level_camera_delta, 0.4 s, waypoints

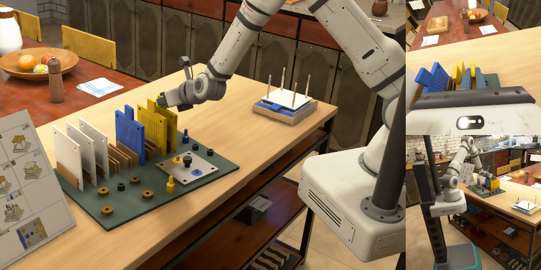R -86 610 1330, -59 50 64, 73 0 68, 10. Base. Camera 775, 3 48 88, 100 -5 0

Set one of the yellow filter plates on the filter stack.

R503447502499500502490 B500500500
